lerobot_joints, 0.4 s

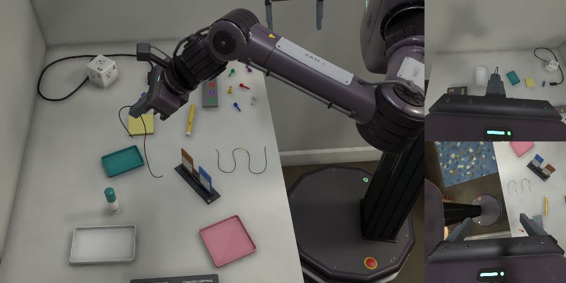R joints 169 8 -145 128 10 44 -54, 312 19 360, -15 32 -94, 99 9 -13, 110. L joints 139 69 -123 95 -62 -2 -62, 619 413 424, 68 2 -73, 5 -100 1, 0. Torso joints 785. Base. Camera 365 1060 1156, 10 -62 -78, -99 -14 -1
{"right_j1.pos": 168.8, "right_j2.pos": 8.5, "right_j3.pos": -145.0, "right_j4.pos": 128.1, "right_j5.pos": 9.9, "right_j6.pos": 43.8, "right_j7.pos": -53.7, "right_grip.pos": 100, "left_j1.pos": 138.9, "left_j2.pos": 68.9, "left_j3.pos": -123.4, "left_j4.pos": 95.5, "left_j5.pos": -62.5, "left_j6.pos": -1.7, "left_j7.pos": -61.7, "left_grip.pos": 0, "t1.pos": 785.1, "forward.pos": 0.0, "left.pos": 0.0, "turn_left.pos": 0.0}

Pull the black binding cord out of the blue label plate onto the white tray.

{"right_j1.pos": 168.8, "right_j2.pos": 8.5, "right_j3.pos": -145.0, "right_j4.pos": 128.2, "right_j5.pos": 9.9, "right_j6.pos": 43.8, "right_j7.pos": -53.7, "right_grip.pos": 100, "left_j1.pos": 129.1, "left_j2.pos": 63.8, "left_j3.pos": -124.5, "left_j4.pos": 75.8, "left_j5.pos": -50.1, "left_j6.pos": 8.5, "left_j7.pos": -76.5, "left_grip.pos": 0, "t1.pos": 784.9, "forward.pos": -0.1, "left.pos": -0.1, "turn_left.pos": 0.0}
